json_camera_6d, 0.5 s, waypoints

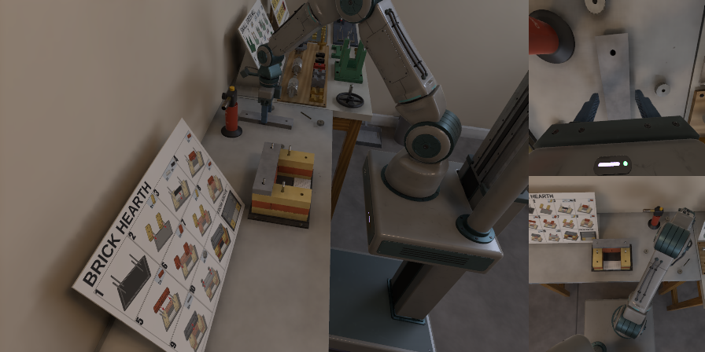R 8 -226 1201, -5 73 68, 22 -65 73, 65. Base. Camera 683, 6 -73 -68
{"arm": {"position": [0.008, -0.226, 1.201], "rotation": [-0.974, -0.186, 0.126, 0.219, -0.652, 0.726], "gripper": 0.065}, "base": [0.000, 0.000, 0.000]}

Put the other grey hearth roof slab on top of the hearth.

{"arm": {"position": [0.007, -0.220, 1.207], "rotation": [-0.974, -0.187, 0.125, 0.219, -0.653, 0.725], "gripper": 0.025}, "base": [0.000, 0.000, 0.000]}
